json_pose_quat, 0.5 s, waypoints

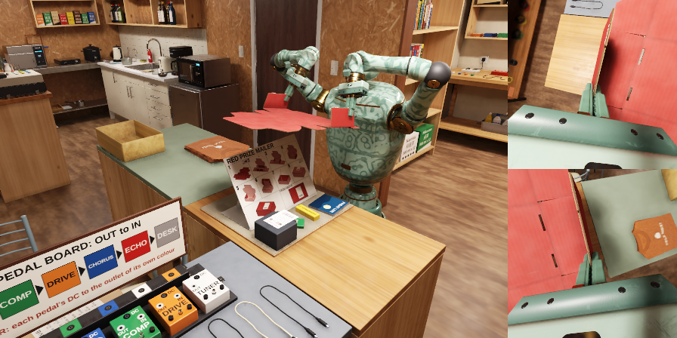R 416 -177 427, 44 -25 -86, -5 -97 25, 2. L 419 183 429, 44 25 -86, 6 -97 -25, 2. Base. Camera 1547 1001 814, -57 -71 -42, -78 63 -2
{"right": {"position": [0.416, -0.177, 0.427], "rotation": [0.130, 0.965, 0.006, 0.226], "gripper": 0.002}, "left": {"position": [0.419, 0.183, 0.429], "rotation": [0.131, -0.964, 0.001, -0.229], "gripper": 0.002}, "base": [0.000, 0.000, 0.000]}

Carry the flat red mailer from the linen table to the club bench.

{"right": {"position": [0.417, -0.178, 0.427], "rotation": [0.138, 0.964, 0.005, 0.227], "gripper": 0.000}, "left": {"position": [0.421, 0.185, 0.428], "rotation": [0.139, -0.963, 0.000, -0.229], "gripper": 0.000}, "base": [-0.013, 0.129, -0.015]}
